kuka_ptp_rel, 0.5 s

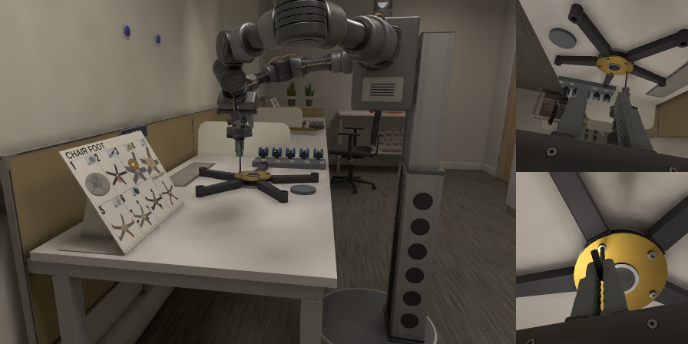R joints 85 14 -107 70 -71 1 -3, 592 -156 127, 1 0 -100, -50 -86 0, 5. L joints 100 67 -107 116 -44 28 57, 449 267 306, 0 -71 -71, 100 0 0, 30. Torso joints 795. Base. Camera 142 1365 429, 23 -94 -24, -97 -24 0

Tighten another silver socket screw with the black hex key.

R: PTP_REL {A1 -0.39, A2 0.53, A3 0.46, A4 1.05, A5 -0.25, A6 -0.74, A7 62.23}
R: GRIP(0.0)
L: PTP_REL {A1 -0.23, A2 -0.01, A3 -0.10, A4 -0.04, A5 0.17, A6 -0.15, A7 -0.17}
SET_torso({t1 1.9})
